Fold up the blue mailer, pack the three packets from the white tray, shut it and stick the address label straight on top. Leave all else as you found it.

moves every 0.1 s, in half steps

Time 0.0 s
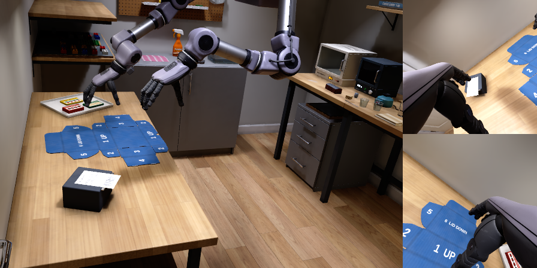C525 R416631586500600500406500466096t515488623i526605624m505606625r484606622l460602603e476532649 L480599512500600500594500534096t515512623i526395624m505394625r484394622l460398603e576568551

hold
B505501500
B517502500
B533503501
B546505501
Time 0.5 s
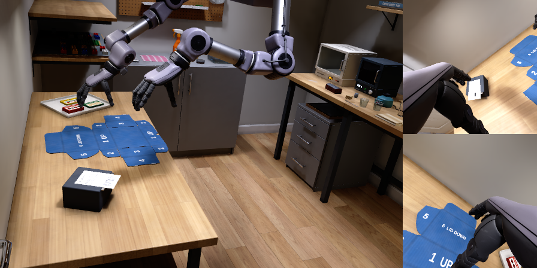C525 R408631582500600500406500466096t515488623i526605624m505606625r484606622l460602603e470532646 L472599508500600500594500534096t515512623i526395624m505394625r484394622l460398603e570568548

B554506502
B556506502
B551505501
B539504500
B523502500
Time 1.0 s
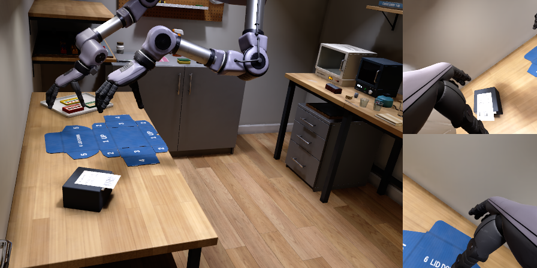C525 R385631570500600500406500466096t515488623i526605624m505606625r484606622l460602603e446532634 L450599496500600500594500534096t515512623i526395624m505394625r484394622l460398603e547568537

hold
hold
hold
hold
hold
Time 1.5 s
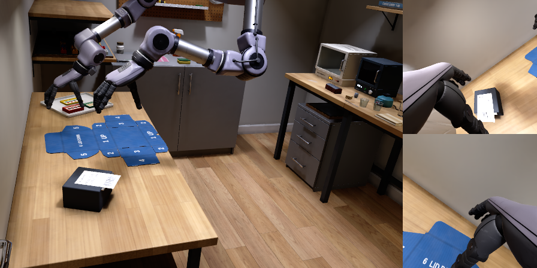C525 R385631570500600500406500466096t515488623i526605624m505606625r484606622l460602603e444532633 L450599496500600500594500534096t515512623i526395624m505394625r484394622l460398603e545568536

hold
R500500500 Lt504498501i500498499
Lt531479502i501490496m500493499r500498499
Lt555449491i503474485m500482496r499488496l499496498
Lt553423470i504467477m500469490r498480491l498490493
Lt517414455i503474478m500469485r497468480l496484486
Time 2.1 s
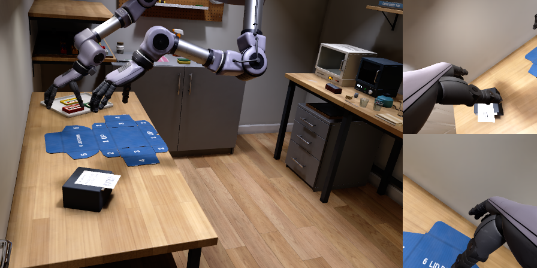C525 R385631570500600500406500466096t515488623i526605624m505606625r484606622l460602603e444532633 L449599496500600500594500534076t573463614i528371612m505373621r483381617l459394601e545568536

Lt487435462m500475482l496484485
Lm500486488l497488487
Lm500493493r499495495l499495494
Lt491495498m500497497r500497496l499498497
Rt504502501i500502499 Li500496496l500498497
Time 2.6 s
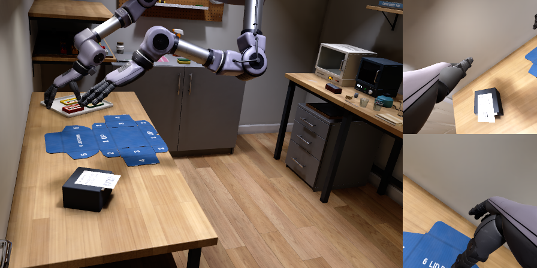C525 R385631570500600500406500466096t515488623i526605624m505606625r484606622l460602603e444532633 L449599496500600500594500534029t559398575i530360602m505347603r480356599l456381589e545568536

Rt531521502i501510496m500507499r500502499
Rt555551491i503526485m500518496r499512496l499504498 Lt499499499
Rt553577470i504533477m500531489r498520491l498510493
Rt517586455i503526478m500531485r497532480l496516486 Li500500499
Rt487565462m500522486l496516485
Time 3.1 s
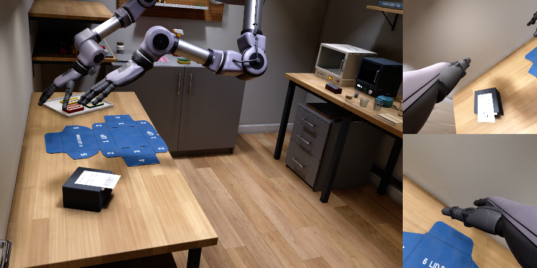C525 R385631570500600500406500466055t581567595i529636606m505638615r482630611l458611597e444532633 L449599496500600500594500534029t555396574i530357598m505347602r480355597l456380588e545568536

Rt480534480m500512490l497512487
Rt487512494m500508492r499505494l499505494
Rt491506498l499502497
R483508522501506506500i500504496m500503497l500502497 L498498492498496503500
R448526569501516517500 L498492475491486511500
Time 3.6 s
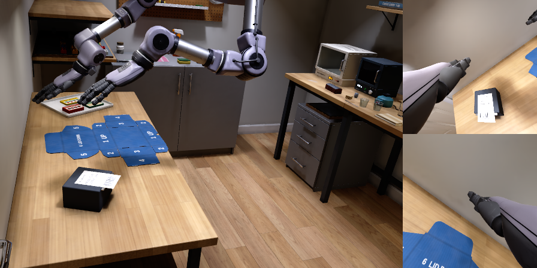C525 R384632572499600500406499467028t557603575i530641601m505653602r480644598l456619589e444532634 L449599495499600499594501535029t555396574i530357597m505347602r480355597l456380588e545568536

R419538610500522526500 L498486463483478515500
R415538623499522531500 L499482461481476519500
R419530624498520532500i500500499 L496478462481478521500
R426522621496516531500 L497476465481482521500
R431516620496512531500 L497474472481486519500
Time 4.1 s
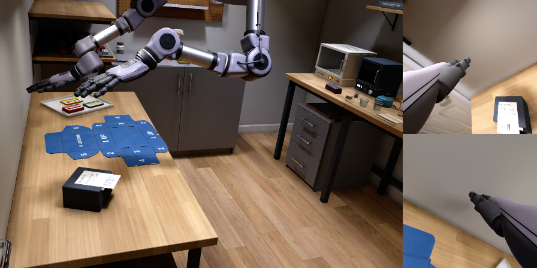C525 R362640602474596501405474484029t555604575i530643597m505653602r480645597l456620588e444543646 L448594485484597483583523550029t555396574i530357597m505347602r480355597l456380588e549568538

R442512615498508529500e512540544 L495472478482488520500
R453508608498504525500e526554555 L498472482482490520500
R462500595499502521500e534560561 L496474488484494518500
R470498593500502519500e528544549 L495476492485496516500
R472494591500500519500e518530538 L496476495487496516500
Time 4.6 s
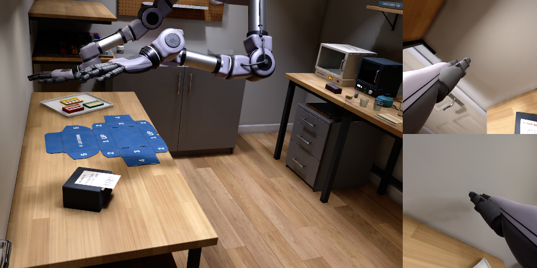C525 R350641629454589500412455489029t555604575i530643597m505653602r480645597l456620588e449555659 L446586480470590467574543552029t555396574i530357597m505347602r480355597l456380588e552569540

R472488594501502520500e518528538 L495472497487498516500
R476484599503502521500e518526538 L494472501486502517500
R478478600503500521500e523528541 L493472507485504519500
R480470604503498521500e524526547 L491470513484506518500
R485464596504496519500 L491472521485508516500
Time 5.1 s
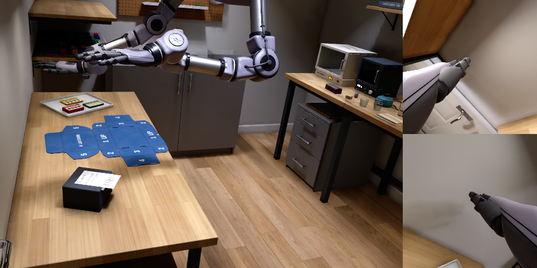C525 R343636655439580502421440488029t555604575i530643597m505653602r480645597l456620588e454562670 L444578481457579457567560544029t555396574i530357597m505347602r480355597l456380588e556569541

R490458584504494519500 L490474522487510516500
R495458573504492519500 L491480528487512516500
R500456562503490517500 L490482534488514514500
R505454551505488515500 L490486541490518512500
R511452545504486512500 L490490544492520509500
